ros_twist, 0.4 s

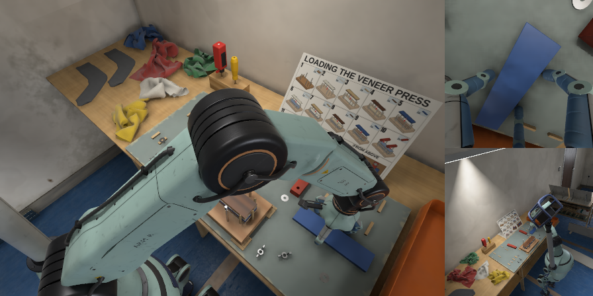R 439 -310 33, -1 0 -100, 100 -5 -1, 91, tips 0 -53 147, 46 27 146, -46 27 147. Base. Camera 91 -270 741, 43 43 -79, 64 -76 -7

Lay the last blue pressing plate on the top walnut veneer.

twist: {linear: {x: 0.000, y: 0.000, z: 0.000}, angular: {x: 0.00, y: 0.00, z: 0.00}}
gripper: {position: 0.068}
thumb: {thumb_x: 0.000, thumb_y: 0.050, thumb_z: -0.002}
index: {index_x: 0.000, index_y: 0.000, index_z: 0.000}
middle: {middle_x: 0.000, middle_y: 0.000, middle_z: 0.000}
cmd_vel: {linear: {x: 0.000, y: 0.000}, angular: {z: 0.000}}
